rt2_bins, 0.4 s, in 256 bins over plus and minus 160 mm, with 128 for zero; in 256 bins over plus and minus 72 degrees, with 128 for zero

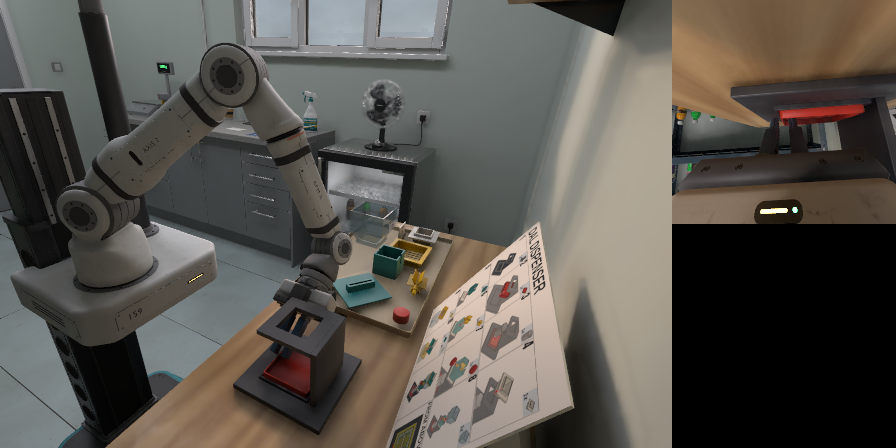R 500 25 853, 1 -82 -57, 100 1 0, 13. Base. Camera 791 -349 1322, -42 81 -42, 88 47 4

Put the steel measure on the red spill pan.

0 128 131 134 128 128 128 223 128 128 128
